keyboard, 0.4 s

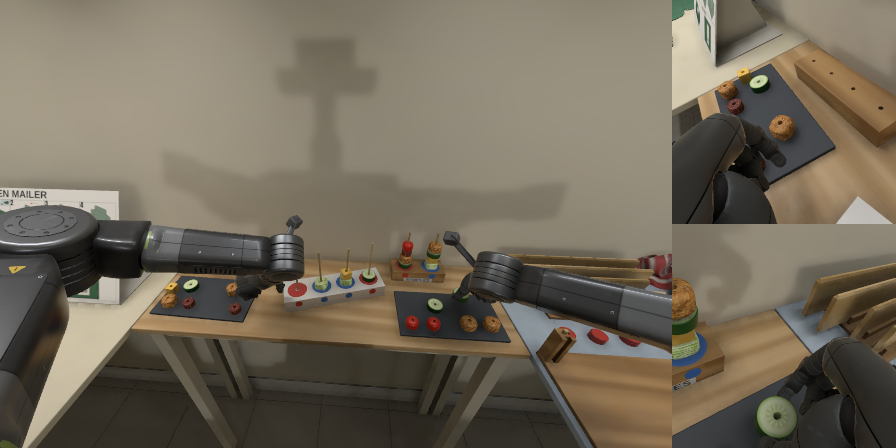R 313 485 439, -19 94 29, 85 0 53, 21, tips 15 21 124, 15 69 125, 6 44 72, -10 40 63, -21 40 58. L -177 473 451, 7 94 33, 98 0 -21, 37, tips 15 -11 124, 15 -82 125, 6 -44 74, -10 -40 64, -21 -39 59. Base. Camera 546, 0 54 84, 100 0 0

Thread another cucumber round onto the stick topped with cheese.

R> a88 r37 w12 x15 thumb 0 1 0 index 0 -1 1 middle 0 0 -4 ring 0 0 -4 little 0 0 -3 L> a94 f2 w23 e5 middle 0 0 1 ring 0 0 2
